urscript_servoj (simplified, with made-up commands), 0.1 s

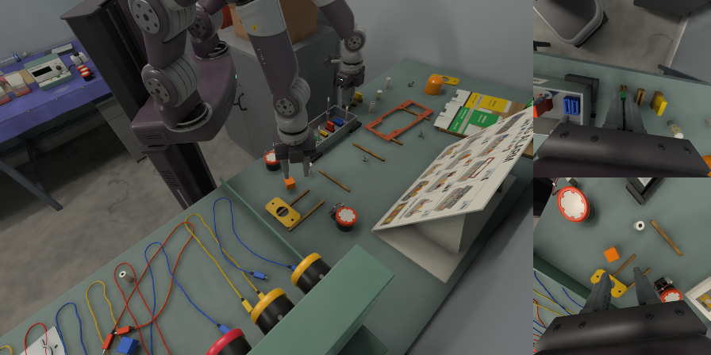R joints 21 20 23 121 -1 16 64, 340 -297 100, 0 0 -100, 100 10 0, 40. L joints -11 53 17 71 0 38 -36, 537 94 36, 0 0 -100, 74 68 0, 7. Torso joints 761. Base. Camera 351 -757 618, -13 64 -75, 99 4 -13
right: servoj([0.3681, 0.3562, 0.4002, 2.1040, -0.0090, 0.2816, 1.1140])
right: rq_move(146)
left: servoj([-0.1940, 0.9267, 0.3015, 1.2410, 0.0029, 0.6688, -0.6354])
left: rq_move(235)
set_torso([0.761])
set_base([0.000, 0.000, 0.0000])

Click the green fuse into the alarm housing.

right: servoj([0.3693, 0.3555, 0.4006, 2.1051, -0.0080, 0.2806, 1.1120])
left: servoj([-0.2168, 0.8482, 0.3004, 1.2923, 0.0023, 0.6987, -0.6120])
left: rq_move(254)
